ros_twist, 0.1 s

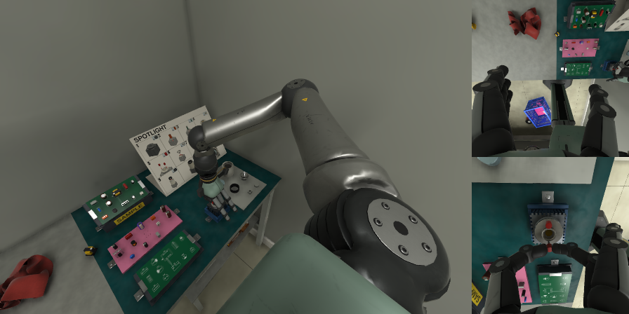R 470 -279 80, -5 0 -100, -98 -19 5, 5, tips 0 -13 128, 23 90 139, 0 9 131, -23 90 139. L 564 176 503, 0 0 -100, 0 -100 0, 126, tips 0 76 145, 23 -74 147, 0 -74 147, -23 -74 147. Base. Head -44 41. Camera 116 -60 678, 54 -53 -65, -69 -72 0

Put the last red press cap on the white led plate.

right_twist: {linear: {x: 0.000, y: 0.000, z: -0.010}, angular: {x: 0.00, y: 0.00, z: 0.00}}
right_gripper: {position: 0.000}
right_thumb: {thumb_x: 0.000, thumb_y: 0.000, thumb_z: 0.000}
right_index: {index_x: 0.000, index_y: 0.000, index_z: 0.000}
right_middle: {middle_x: 0.000, middle_y: 0.000, middle_z: 0.000}
right_ring: {ring_x: 0.000, ring_y: 0.000, ring_z: 0.000}
left_twist: {linear: {x: 0.000, y: 0.000, z: 0.000}, angular: {x: 0.00, y: 0.00, z: 0.00}}
left_gripper: {position: 0.126}
left_thumb: {thumb_x: 0.000, thumb_y: 0.000, thumb_z: 0.000}
left_index: {index_x: 0.000, index_y: 0.000, index_z: 0.000}
left_middle: {middle_x: 0.000, middle_y: 0.000, middle_z: 0.000}
left_ring: {ring_x: 0.000, ring_y: 0.000, ring_z: 0.000}
cmd_vel: {linear: {x: 0.000, y: 0.000}, angular: {z: 0.00}}
head: {pan: 0.00, tilt: 0.00}
